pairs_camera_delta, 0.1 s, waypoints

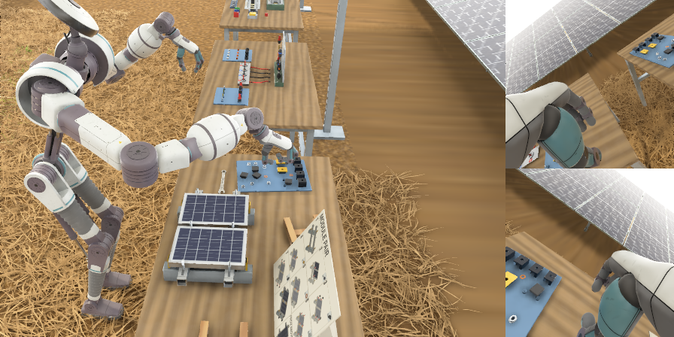R 105 -15 1876, 2 81 58, 100 -3 1, 26, tips 24 26 133, 25 90 135, 8 55 93. L -318 -509 2404, -2 82 57, -100 -3 1, 40, tips 21 -28 153, 33 -89 155, 9 -88 155. Base. Camera 1232, 2 -83 -56

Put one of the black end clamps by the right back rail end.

R: position x=+83 y=-11 z=+68 rotation rx=-1.1 ry=+1.9 rz=+3.4 grip=+1 thumb thumb_x=+0 thumb_y=+0 thumb_z=+0 index index_x=+0 index_y=+0 index_z=+0 middle middle_x=+0 middle_y=+0 middle_z=+0 | L: position x=+1 y=+0 z=+0 rotation rx=-0.1 ry=+0.1 rz=-0.1 grip=-1 thumb thumb_x=+0 thumb_y=+0 thumb_z=+0 index index_x=+1 index_y=-1 index_z=+0 | base forward=+0 left=+0 turn_left=+0.0
